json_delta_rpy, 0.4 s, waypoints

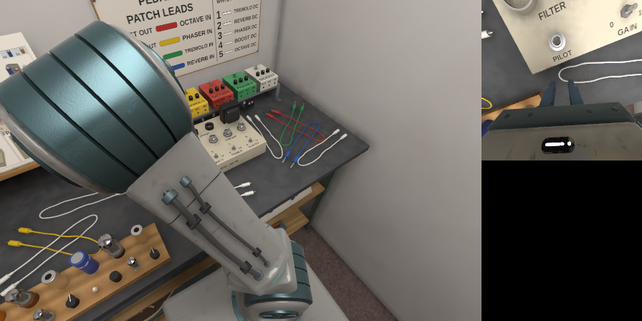R 404 110 60, 8 -3 -100, -24 -97 1, 25. Base. Head -30 50. Camera -9 112 665, 56 -32 -76, -50 -87 0

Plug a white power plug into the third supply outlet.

{"arm": {"position": {"x": 2.1, "y": 3.6, "z": -49.1}, "rotation": {"roll": 0.5, "pitch": -0.1, "yaw": 0.3}}}
